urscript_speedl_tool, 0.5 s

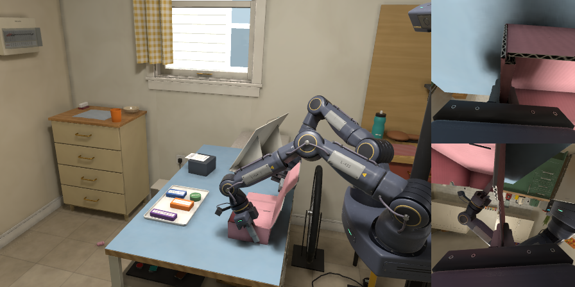R 284 646 1253, -29 0 -96, 92 28 -28, 3. L 161 753 1060, 46 88 -16, 31 1 95, 10. Base. Camera 776, 0 34 94, 100 -1 0

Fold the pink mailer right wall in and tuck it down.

speedl(in_tool([-0.005, -0.001, -0.001, -0.01, -0.01, 0.00]), a=5) # right
rq_move(152) # right
speedl(in_tool([0.000, 0.001, 0.000, -0.01, 0.00, 0.01]), a=5) # left
rq_move(255) # left
set_base([0.000, 0.000, 0.000])
